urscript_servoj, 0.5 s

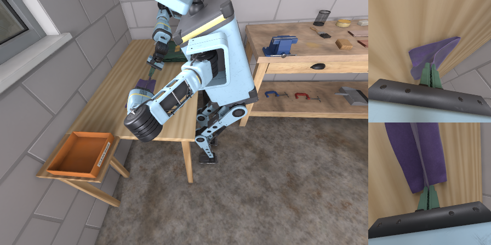R joints 126 36 -126 130 -143 60 22, 460 -121 856, 53 17 -83, 84 0 54, 2. L joints 105 60 -108 127 -140 30 170, 458 141 852, 44 -58 -69, 84 -1 54, 2. Torso joints 415. Base. Camera 49 820 1481, 14 -62 -77, -99 -12 -8
servoj([2.1966, 0.6210, -2.1995, 2.2684, -2.4967, 1.0484, 0.3800]) # right
rq_move(251) # right
servoj([1.8274, 1.0430, -1.8829, 2.2141, -2.4381, 0.5257, 2.9588]) # left
rq_move(251) # left
set_torso([0.415])
set_base([0.000, 0.000, 0.0000])

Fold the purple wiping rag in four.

servoj([2.0606, 0.6277, -2.1840, 2.2903, -2.6738, 1.1458, 0.4279]) # right
rq_move(254) # right
servoj([1.5988, 1.0672, -1.7448, 2.2275, -2.6404, 0.5436, 2.9850]) # left
rq_move(255) # left
set_base([0.000, 0.000, -0.0003])
